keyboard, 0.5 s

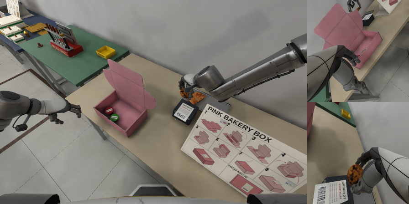R 178 542 491, 6 100 5, -31 -3 95, 65, tips 12 8 134, 26 89 135, 7 91 135, -11 46 63. L -408 560 332, -5 100 8, -82 1 -58, 62, tips 12 -12 134, 26 -90 135, 7 -90 136, -11 -43 71. Base. Head 0 52. Camera 732, 0 79 61, 100 0 0

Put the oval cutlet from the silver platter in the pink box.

R> a69 s99 e2 x15
